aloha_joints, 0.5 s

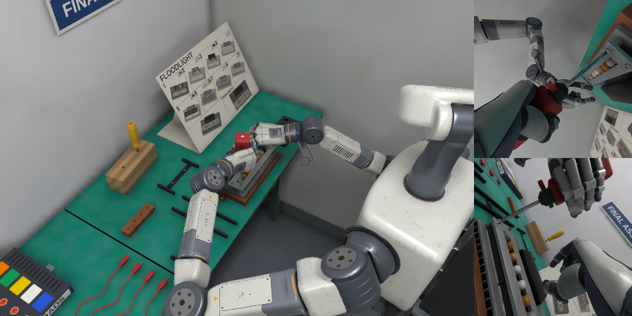R joints 19 27 -20 114 43 -44 -32, 593 -108 103, 66 17 -73, 40 74 53, 15, tips 15 26 124, 15 68 125, 6 44 74, -10 40 66, -21 39 59. L joints 58 40 -63 103 -60 35 33, 556 -26 197, 69 -72 -11, 72 67 19, 0, tips 13 -38 120, 16 -56 123, 5 -45 120, -12 -48 119, -30 -56 110. Torso joints 619. Base. Camera -15 653 1068, 45 -52 -72, -75 -66 0
[1.013, 0.700, -1.096, 1.806, -1.049, 0.615, 0.573, 0.00, 0.013, -0.038, 0.120, 0.016, -0.056, 0.123, 0.005, -0.045, 0.120, -0.012, -0.048, 0.119, -0.030, -0.056, 0.110, 0.324, 0.473, -0.356, 1.993, 0.750, -0.775, -0.561, 0.15, 0.015, 0.026, 0.124, 0.015, 0.068, 0.125, 0.006, 0.044, 0.074, -0.010, 0.040, 0.066, -0.021, 0.039, 0.059, 0.619, 0.000, 0.000, 0.000]

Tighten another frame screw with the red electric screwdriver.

[0.980, 0.694, -1.086, 1.793, -1.039, 0.622, 0.523, 0.00, 0.019, -0.070, 0.104, 0.020, -0.037, 0.115, 0.005, -0.045, 0.120, -0.012, -0.047, 0.119, -0.027, -0.053, 0.109, 0.330, 0.471, -0.358, 1.987, 0.751, -0.777, -0.561, 0.15, 0.015, 0.026, 0.124, 0.015, 0.068, 0.125, 0.006, 0.044, 0.073, -0.010, 0.040, 0.066, -0.021, 0.040, 0.059, 0.618, 0.000, 0.000, 0.000]
